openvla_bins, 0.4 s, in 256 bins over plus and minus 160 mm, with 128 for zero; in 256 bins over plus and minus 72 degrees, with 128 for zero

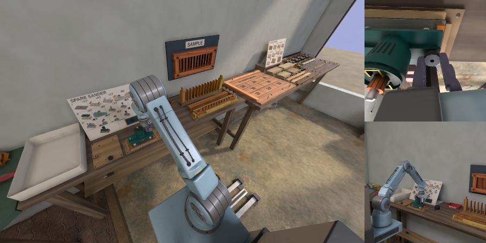R -238 56 829, 0 72 69, 69 -50 52, 23. Base. Camera 687, 0 -72 -70

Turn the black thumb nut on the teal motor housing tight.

126 123 134 129 194 190 67 128 128 128
